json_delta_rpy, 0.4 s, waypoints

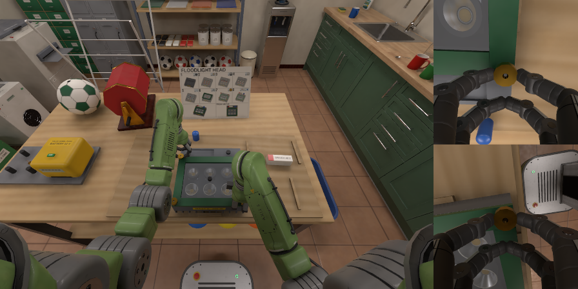R 357 -84 125, 0 0 -100, -99 13 0, 21, tips 18 -18 146, 18 19 146, -18 6 141, -18 -5 141. L 582 165 124, 0 0 -100, -1 100 0, 21, tips 18 18 146, 18 -19 146, -18 -5 141, -18 5 141. Base. Head 0 52. Camera 109 1 783, 62 0 -79, 0 -100 0

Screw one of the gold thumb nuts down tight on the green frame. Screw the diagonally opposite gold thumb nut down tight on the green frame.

{"right": {"position": {"x": 13.7, "y": -9.8, "z": 0.6}, "rotation": {"roll": 0.0, "pitch": 0.1, "yaw": -54.0}, "grip": 0.05, "thumb": {"thumb_x": -0.1, "thumb_y": 17.1, "thumb_z": -6.7}, "index": {"index_x": 0.0, "index_y": -24.9, "index_z": -10.9}, "middle": {"middle_x": 0.0, "middle_y": -12.0, "middle_z": -5.4}, "ring": {"ring_x": 0.0, "ring_y": 10.9, "ring_z": -5.5}}, "left": {"position": {"x": -8.4, "y": -15.8, "z": 0.8}, "rotation": {"roll": 0.0, "pitch": -0.4, "yaw": -54.9}, "grip": 0.05, "thumb": {"thumb_x": 0.0, "thumb_y": -16.9, "thumb_z": -6.7}, "index": {"index_x": 0.0, "index_y": 25.9, "index_z": -10.7}, "middle": {"middle_x": 0.0, "middle_y": 10.7, "middle_z": -4.2}, "ring": {"ring_x": 0.0, "ring_y": -10.0, "ring_z": -4.3}}, "base": {"forward": 0.3, "left": 0.4, "turn_left": 0.0}}
